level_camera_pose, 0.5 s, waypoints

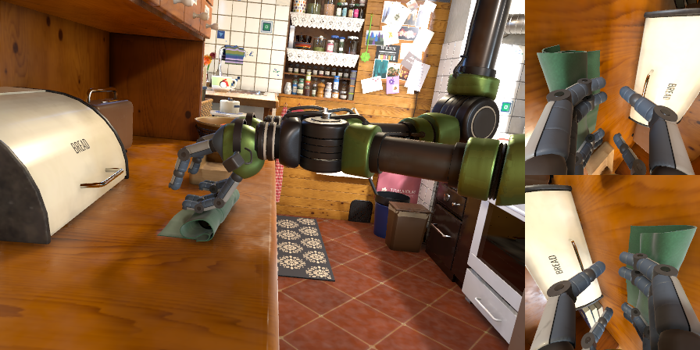R -96 188 733, -73 68 8, 68 73 -8, 19, tips 0 -19 145, 12 18 147, -12 15 146. L -108 190 627, -72 68 8, -68 -73 8, 18, tips 0 19 146, 12 -18 146, -12 -14 146. Base. Camera 253, 2 23 97, 100 -9 0
R476547433427568508568573492019t500500500i500500500m500500500 L473547407428568508432427508018t500500500i500500500m500500500 B500500500

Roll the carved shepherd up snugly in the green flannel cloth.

R468545434431572508572569493026t500499500i500503501m500510502 L465545407431572508429430507024m500488502
